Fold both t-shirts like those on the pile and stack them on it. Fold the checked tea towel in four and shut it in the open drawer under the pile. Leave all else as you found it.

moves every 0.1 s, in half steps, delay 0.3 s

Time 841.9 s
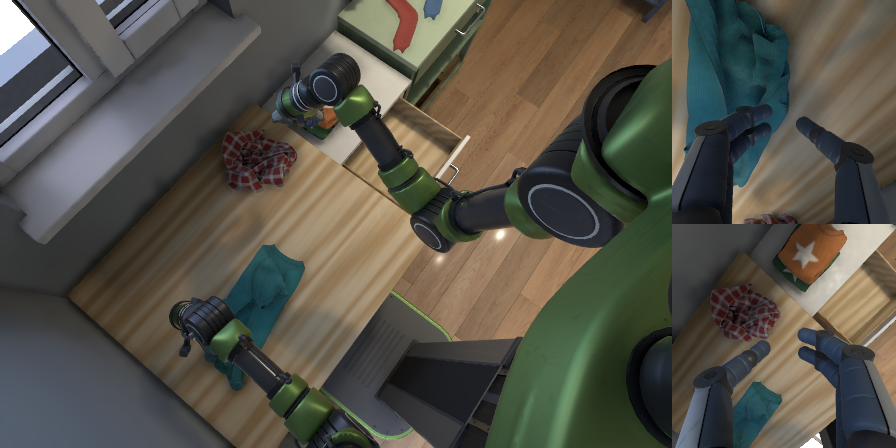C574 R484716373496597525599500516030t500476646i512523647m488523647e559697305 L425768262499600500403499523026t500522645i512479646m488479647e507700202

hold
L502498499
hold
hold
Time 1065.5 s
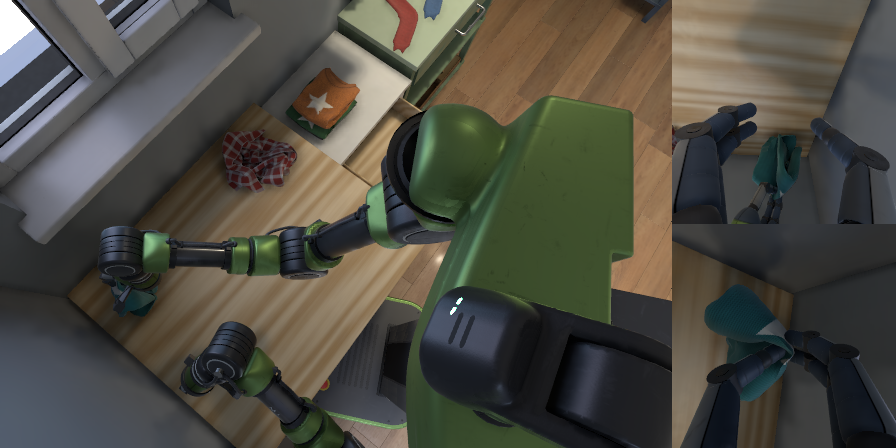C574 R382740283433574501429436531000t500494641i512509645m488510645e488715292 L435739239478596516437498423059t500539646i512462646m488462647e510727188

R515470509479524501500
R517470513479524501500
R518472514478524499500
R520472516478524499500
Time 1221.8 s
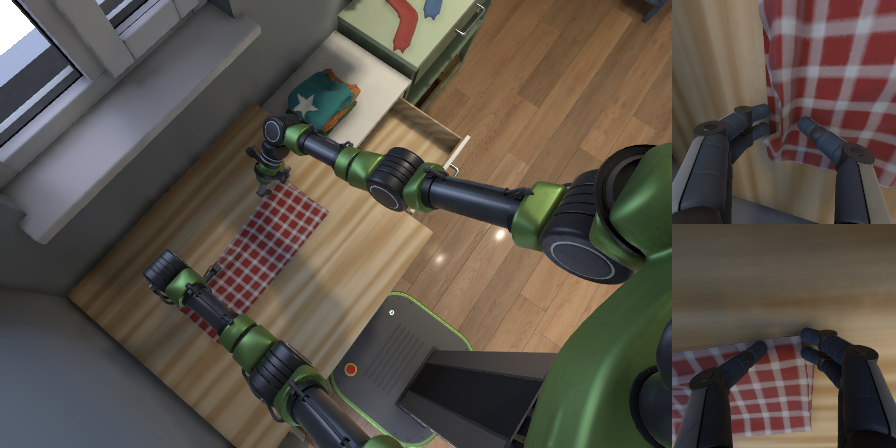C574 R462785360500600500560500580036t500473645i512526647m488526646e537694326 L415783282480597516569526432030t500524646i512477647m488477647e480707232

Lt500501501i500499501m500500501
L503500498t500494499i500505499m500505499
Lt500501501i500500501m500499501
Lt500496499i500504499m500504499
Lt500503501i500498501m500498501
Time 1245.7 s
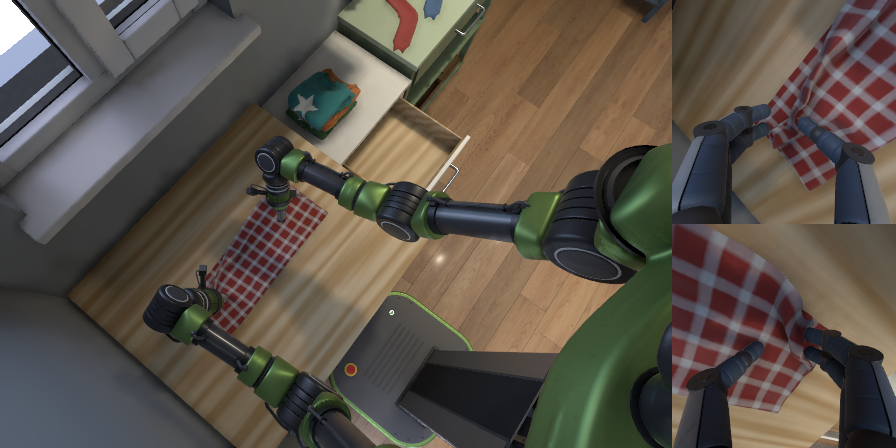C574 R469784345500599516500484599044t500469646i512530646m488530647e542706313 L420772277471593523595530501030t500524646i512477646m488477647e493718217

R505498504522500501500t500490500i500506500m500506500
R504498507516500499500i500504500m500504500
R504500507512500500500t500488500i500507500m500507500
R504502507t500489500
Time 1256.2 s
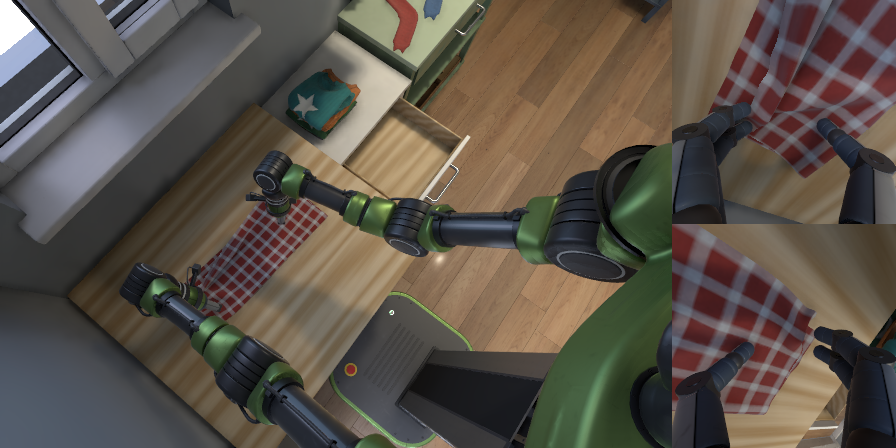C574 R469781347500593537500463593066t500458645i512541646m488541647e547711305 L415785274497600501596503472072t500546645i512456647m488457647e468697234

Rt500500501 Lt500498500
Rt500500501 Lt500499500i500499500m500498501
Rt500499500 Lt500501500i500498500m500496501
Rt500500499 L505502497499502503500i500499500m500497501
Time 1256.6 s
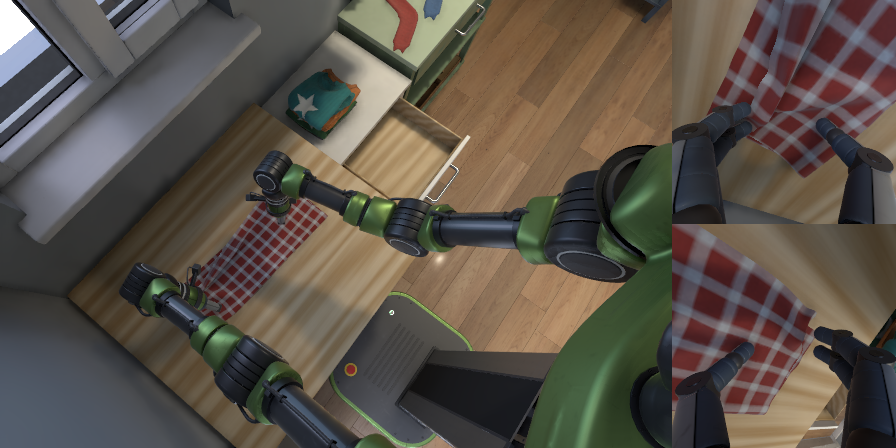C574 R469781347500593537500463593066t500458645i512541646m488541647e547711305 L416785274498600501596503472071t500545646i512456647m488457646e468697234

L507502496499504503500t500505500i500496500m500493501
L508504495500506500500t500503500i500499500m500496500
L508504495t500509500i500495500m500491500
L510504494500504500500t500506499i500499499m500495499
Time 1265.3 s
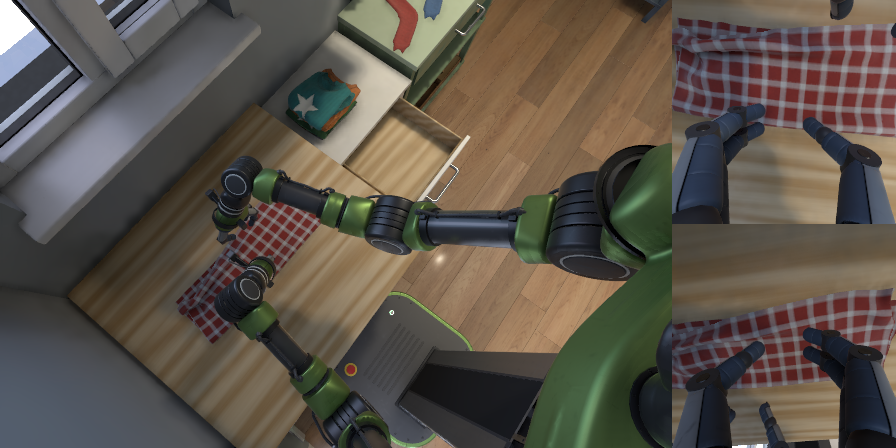C574 R442768321500600501564500577042t500470645i512529646m488529646e535704304 L454769290476596512563506577041t500530645i512471646m488471647e515726207

R486536478 L521532518
R490522485 L515522512
hold
hold
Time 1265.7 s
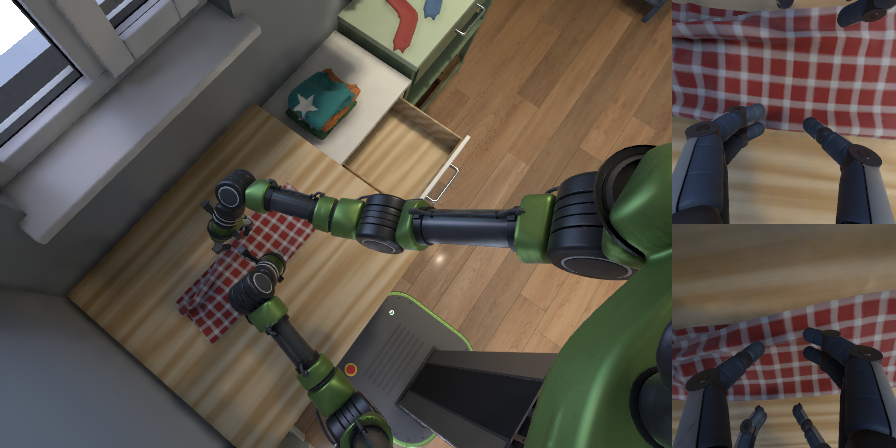C574 R438775316500600500564500577042t500470645i512529646m488529646e530699304 L459776294476596512563506577042t500530645i512471646m488471647e516726207

hold
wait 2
R503504501 L502504499
R504516500e497512502 L502516499e497516502
R503528501e497528502 L502530499e497532502
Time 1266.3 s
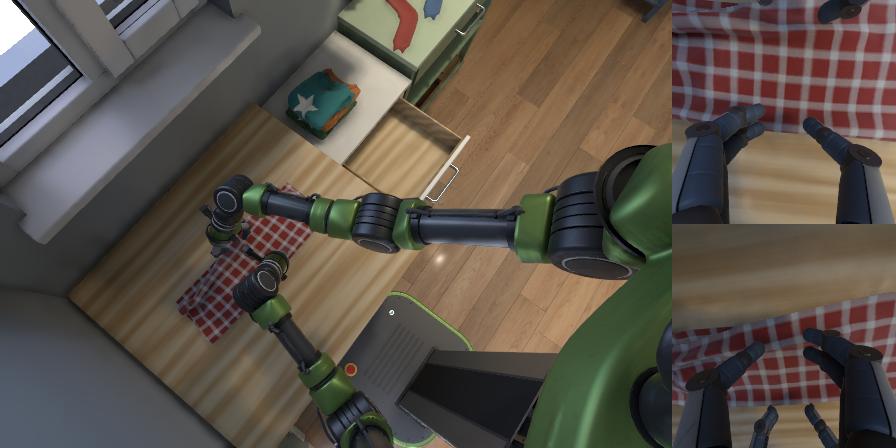C574 R437777315500600500564500577042t500470645i512529646m488529646e528697303 L460778295476596513563505577042t500530645i512471646m488471647e517726207

R503534498e498540501 L502536499e497540502
R502526499e498530501 L502526499e497532502
hold
hold
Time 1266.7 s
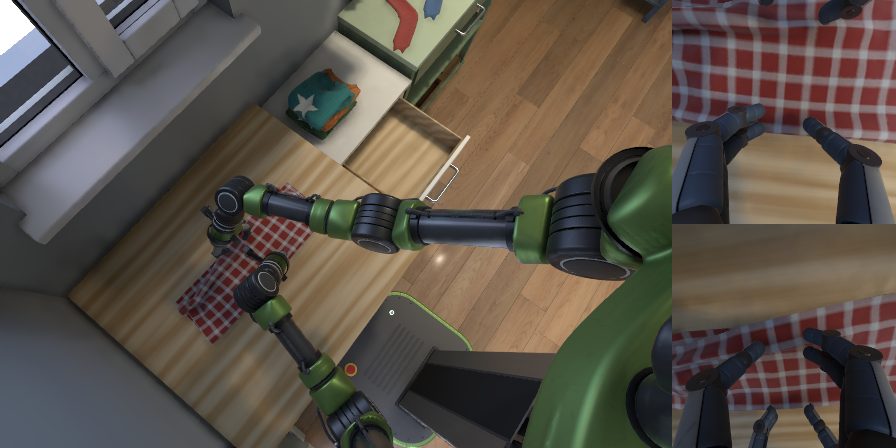C574 R437780315500600500564500577042t500470645i512529646m488529646e528699303 L460780295476596513563505577042t500530645i512471646m488471647e517728207

hold
hold
hold
R503500501 L501502502
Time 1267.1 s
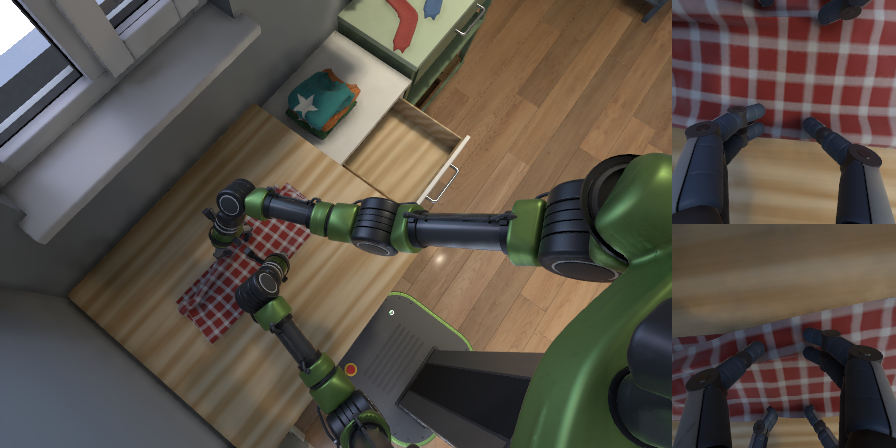C574 R437784315500600500564500577042t500470645i512529646m488529646e528703303 L460784295476596513563505577042t500530645i512471646m488471647e517732207

R503502501
R503504501 L500504500
R502504499
L500504500
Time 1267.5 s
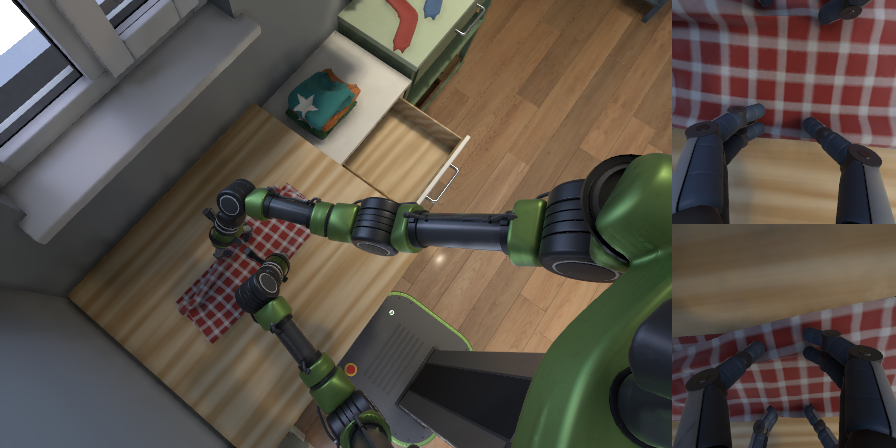C574 R437784315500600500564500577042t500470645i512529646m488529646e528703303 L460784295476596513563505577042t500530645i512471646m488471647e517732207

R502502499 L500504500
L500506500
R502502499
R502504499
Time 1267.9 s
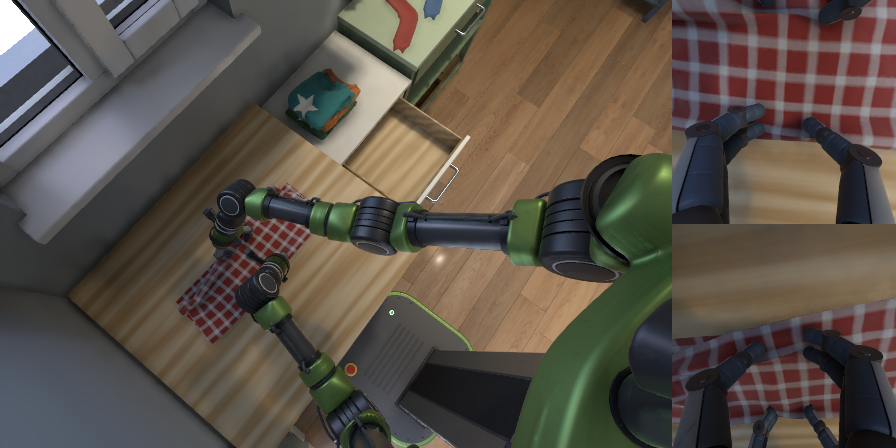C574 R437785315500600500564500577042t500470645i512529646m488529646e527703304 L460785295476596513563505577042t500530645i512471646m488471647e517732207

hold
hold
Rt500500501 Lt500501501
hold
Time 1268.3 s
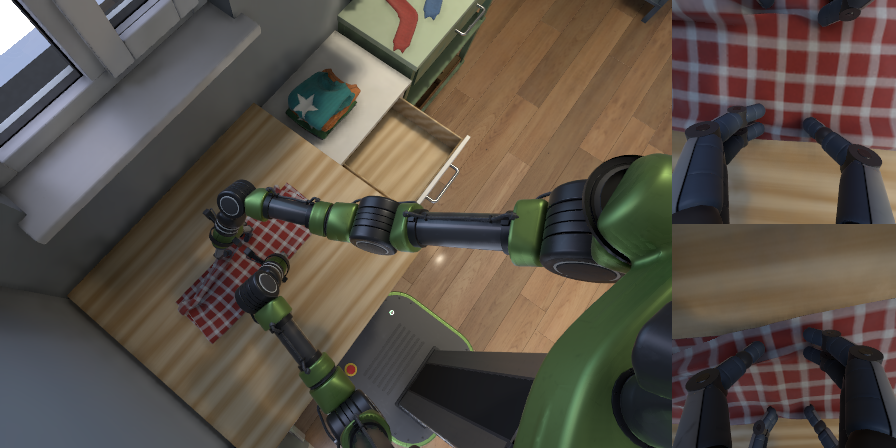C574 R437785315500600500564500577042t500470645i512529646m488529646e527702304 L460785295476596513563505577041t500530645i512471646m488471647e516732207

Ri500499501
hold
hold
R504504500 L500504500500500500500
Rt500499500 L500506500501500497500
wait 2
Rt500502500i500498500m500499500 Lt500498500i500501500m500501500
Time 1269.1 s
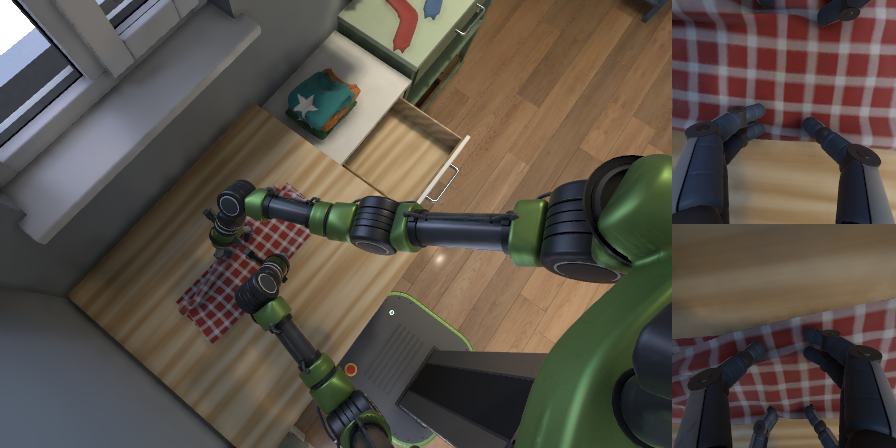C574 R437785315499600500564500577041t500470646i512529647m488529646e527702304 L460785295477596514564505577041t500530646i512471646m488471647e516732207

Rt500507498i500495499m500495499 L502504499t500492498i500505499m500505499
Rt500512497i500491498m500491498 Lt500486496i500509498m500510498
Rt500513496i500490498m500490498 Lt500485496i500511498m500512498
Rt500515495i500487497m500488497 L503504501t500485495i500512497m500514497
Rt500510497i500491498m500492498 L503504501t500492498i500508499m500510499
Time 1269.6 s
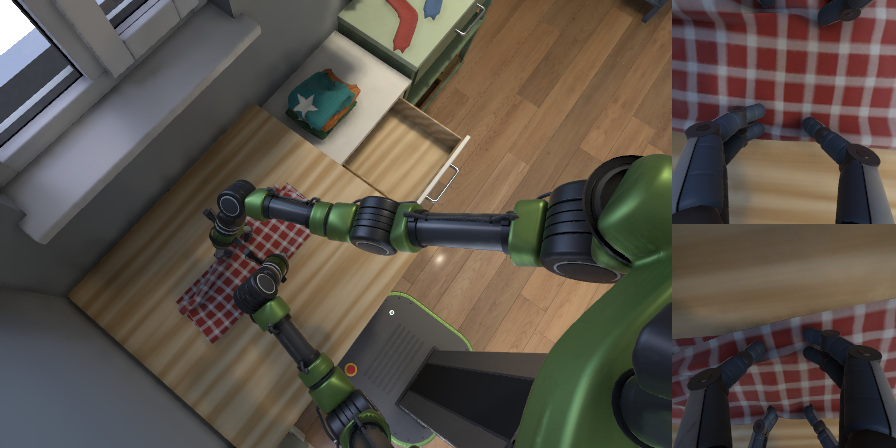C574 R437785315499600500564500577039t500471645i512528647m488528646e527702304 L460785295478597514564504577039t500528645i512472646m488471646e516732207

R503502498t500503500i500496500m500496500 Lt500498500i500504500m500505500
Rt500497503m500500502 Lt500503503i500500502m500501502
R502502499t500495503i500502502m500502502 L502504499t500504503i500498502m500499502
Rt500496503 Lt500504503m500498502
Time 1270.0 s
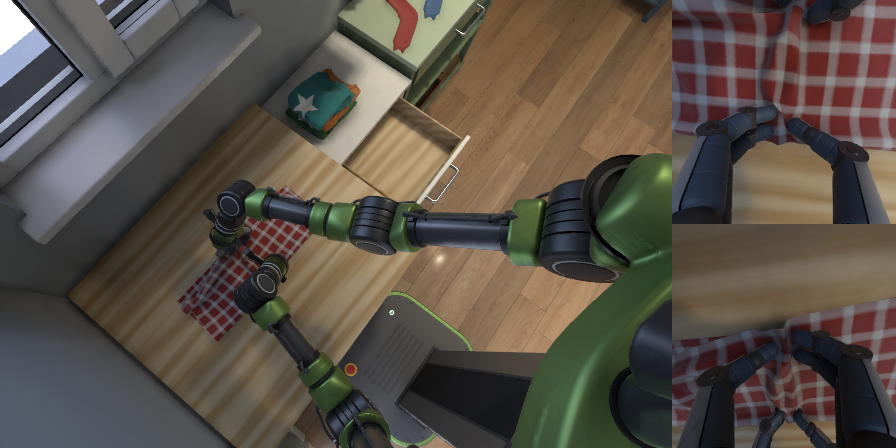C574 R437786315500600500564500577011t500487640i512516644m488516644e527702304 L460785295478597513564504577010t500511640i512484644m488484643e516732207

R503504501t500497502i500502502m500503501
R503506501t500497502 Lt500502501
Rm500503501 Li500499501
Rt500495502i500504502m500503502 L500506500t500503501i500497501m500496502
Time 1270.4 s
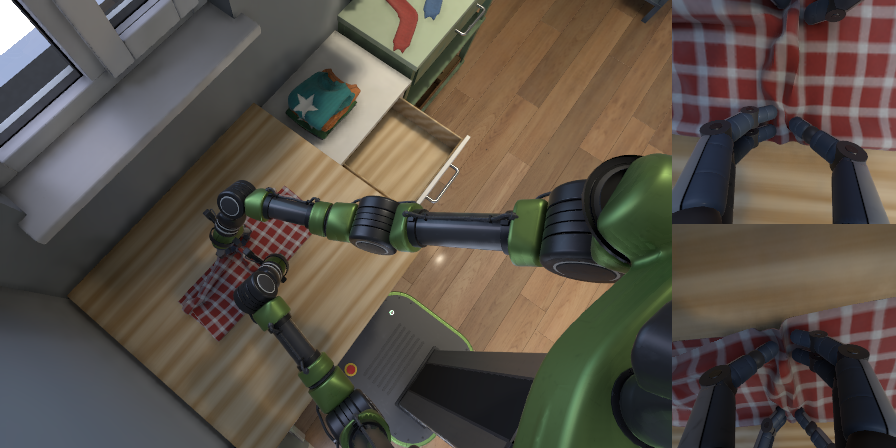C574 R437785315500600500564500577013t500485643i512515644m488516645e527702304 L460785295478597513564504577013t500515644i512484646m488485644e516732207

R504504500t500493502i500506502m500505502 Lt500506501i500495501m500494502
Rt500492502i500507502 Lt500507501i500495500m500493502
Rt500492501i500507501m500506501 Lt500508501i500496500m500492502
Rt500493501i500507501m500506501 L502506499t500507501m500491503
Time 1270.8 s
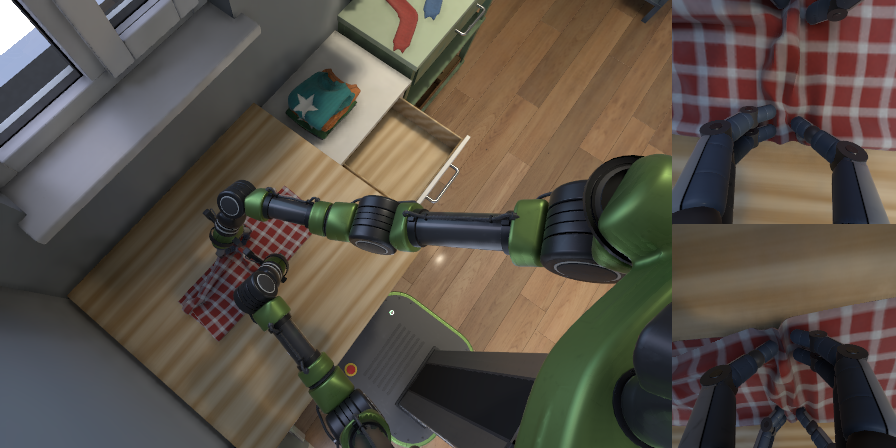C574 R437785315499600500564501577014t500485644i512515645m488517645e526701304 L460785295478597513564504577015t500516644i512483646m488485644e516732207

R504506500t500494501i500506501 Lt500507501m500491503
Rt500495501i500506501m500505501 Lm500491503
Rt500499501i500501501m500500501 Lt500501501i500501500m500496502
Rt500508498i500494499m500494499 Lt500492498i500506498m500502500
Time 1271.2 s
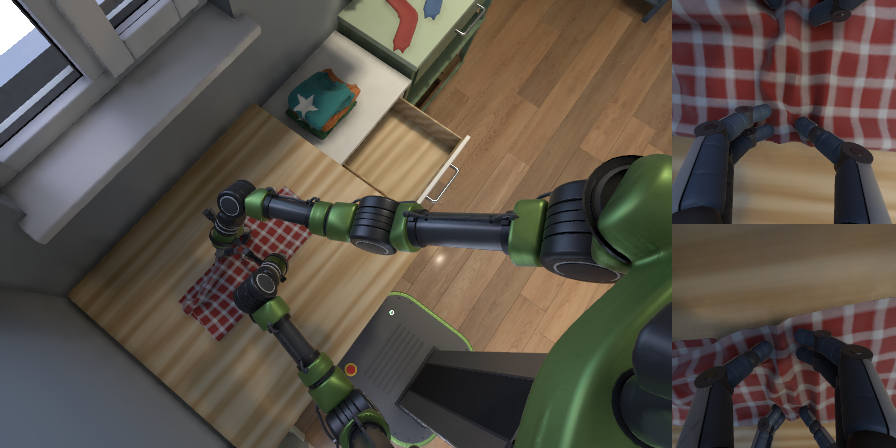C574 R437785315499600500564501577025t500478645i512521646m488521646e527702304 L460785295478597514563504577025t500522645i512478646m488482645e516732208

R504504500t500517494i500488497m500487496 Lt500484495i500512496m500509498
Rt500521491i500484495m500484494 Lt500480492i500515495m500512496
Rt500519492i500485495m500484495 L503504498t500481492i500515495m500515496
R502502499t500510496i500490497m500491497 L504504500t500489495i500510497
Rt500503500i500495499m500496500 Lt500496500i500504500m500506500
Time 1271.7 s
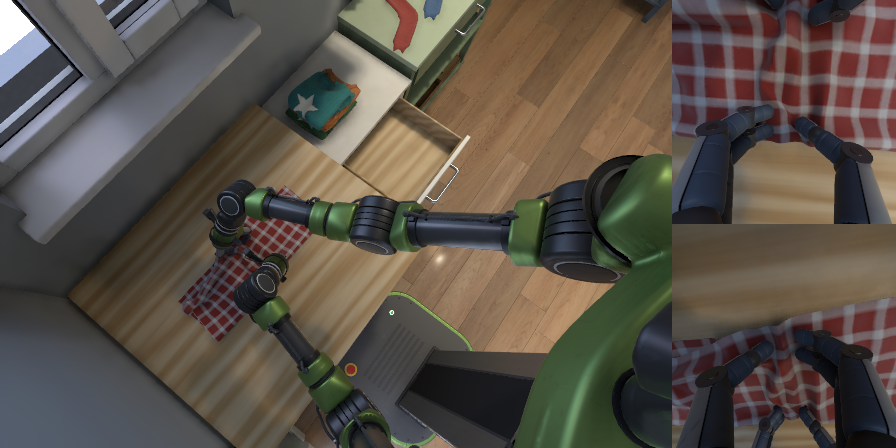C574 R437785315499600500564500577017t500483643i512518645m488517645e527702304 L460785295478597513564504577018t500518644i512482645m488482645e516732207

R504502500t500499502i500498501m500499501 L504504500t500500502i500502501m500502501
Rt500496503i500501501m500502502 Lt500503503i500499502m500499502
R503504501t500495503i500502502m500503502 L502506499t500504503
Rt500495503i500503502 Li500498501m500498502
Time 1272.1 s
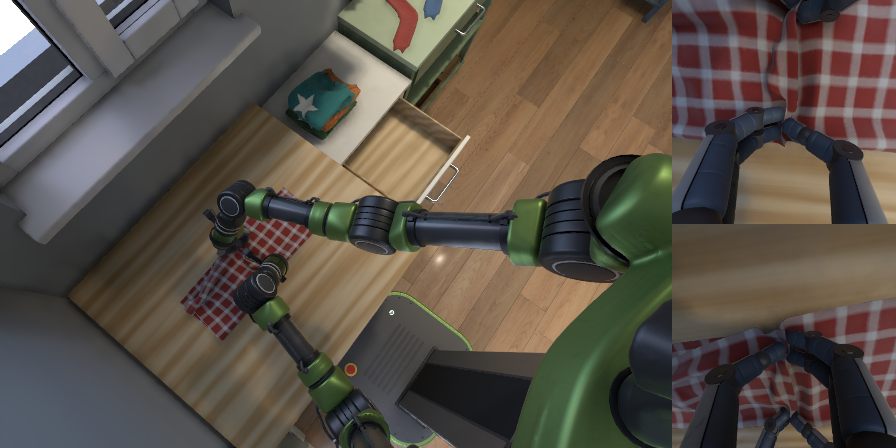C574 R437786315500600500564500577000t500494639i512510643m488508643e527702304 L460785295478597513564504577000t500506639i512491643m488491643e516732207

Rm500504502 Lt500503502i500498501m500497502
Rt500497502i500504502 Lt500503501
R504506500t500496502i500504502m500504502 L502508499t500503501i500498501m500496502
Rt500500502i500500502m500500502 Lt500499502i500502501m500499503
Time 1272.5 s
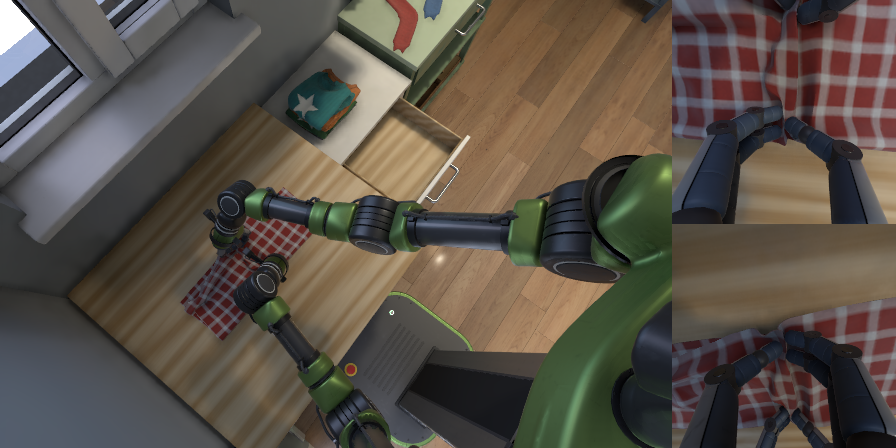C574 R437786315500600500564500577002t500489643i512510644m488509644e526701304 L460785295478596514564504577002t500510643i512490645m488491643e516732207

R504506500 Lt500499502
Rt500501502m500499502 L502506499i500503501
R504506500t500502501i500498501m500498501 Lt500497500i500504500m500500502
Rt500503501m500497501 L502508499t500495500i500505500m500501502
R504506500t500504501i500497501m500496501 Li500506500
